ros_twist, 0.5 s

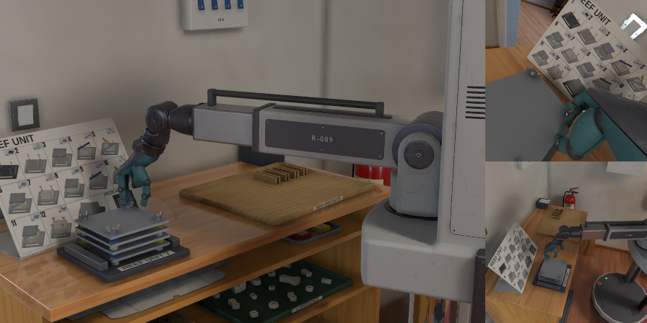R 762 17 117, -15 4 -99, 98 -11 -16, 37, tips 15 27 122, 21 89 123, 6 68 123, -9 31 78, -19 32 70. Base. Camera -170 1301 627, 43 -87 -25, -90 -44 -1

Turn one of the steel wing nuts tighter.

twist: {linear: {x: 0.017, y: 0.034, z: -0.001}, angular: {x: 0.21, y: -0.12, z: -1.35}}
gripper: {position: 0.040}
thumb: {thumb_x: 0.000, thumb_y: 0.000, thumb_z: 0.000}
index: {index_x: -0.001, index_y: 0.029, index_z: -0.005}
middle: {middle_x: 0.000, middle_y: 0.000, middle_z: 0.000}
ring: {ring_x: 0.000, ring_y: 0.000, ring_z: 0.000}
little: {little_x: 0.000, little_y: 0.000, little_z: 0.000}
cmd_vel: {linear: {x: 0.000, y: 0.000}, angular: {z: 0.000}}
